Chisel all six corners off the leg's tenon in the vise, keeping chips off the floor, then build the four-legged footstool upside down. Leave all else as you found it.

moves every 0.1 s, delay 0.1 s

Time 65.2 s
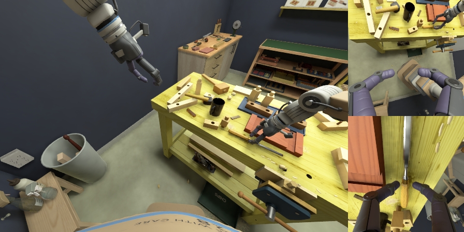C547 R605628335478597514445500416027t500478645i500522646e627538274 L485547334541591512570478433046t500532630i500470631e414494291 E504546

R499508499
R499504499
hold
hold
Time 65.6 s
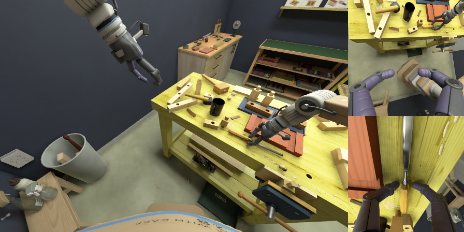C546 R605631335478597514445500416028t500477646i500522646e627541275 L485547335541591512570478433046t500532630i500469631e414494291 E504546

Rt500500501
hold
Rt500504500i500496500
Rt500505500
hold
Rt500505500i500496500
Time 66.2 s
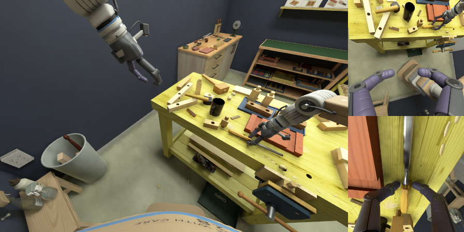C546 R606631335479597514445500416024t500479646i500520646e626541275 L485547335541591512570477433046t500532630i500469631e415494291 E504546

Rt500505500i500496500
Rt500505500i500496500
Rt500505500i500496500
Rt500505500i500496500
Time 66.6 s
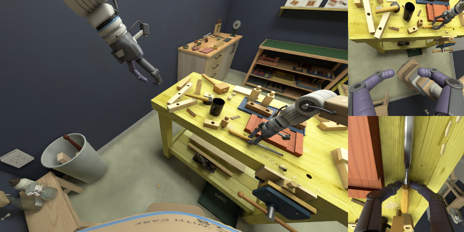C547 R606631335479597515445501416016t500483646i500516646e627541275 L485547335541591512570477433046t500532630i500469631e415494291 E504546

Rt500502499i500499500
Rt500510496i500487495
Rt500520490i500473486
Rt500527486i500464478
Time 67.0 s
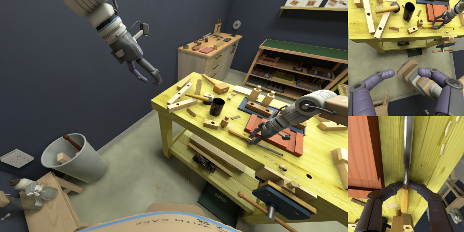C547 R606631335479597515445501416012t500485646i500514646e627540275 L485547335541591512570477433046t500532630i500469631e415494291 E504546

Rt500525486
hold
Rt500524487
hold
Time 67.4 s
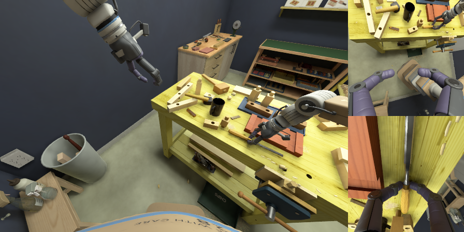C547 R605632335479597514445500416010t500487645i500514646e627541275 L485547335541591512570478433046t500532630i500469631e415494291 E504546

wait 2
R499497497
R499492497
R499480496t500522489i500466480
R499465491t500516493i500474487
R495455485t500510497i500483493
